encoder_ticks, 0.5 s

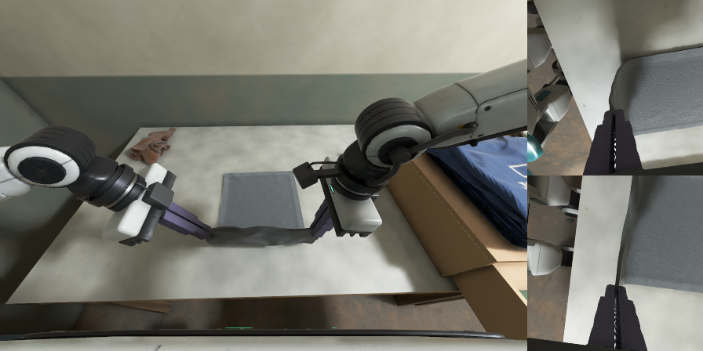R joints 133 33 -130 132 -68 54 -11, 317 -120 956, 0 9 -100, 100 2 0, 3. L joints 67 68 -67 137 96 -72 157, 313 135 956, 1 -47 -88, 100 2 0, 3. Torso joints 366. Base. Head 0 49. Camera 148 0 1333, 66 0 -75, 0 -100 0
3557,2422,574,3549,1269,2661,1925,3,2814,2821,1289,3607,3145,1232,3834,3,366,0,0,2048,2047,2602

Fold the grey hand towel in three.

3501,2413,589,3454,1328,2703,1836,2,2815,2782,1285,3517,3190,1200,3791,0,366,0,0,2048,2048,2602
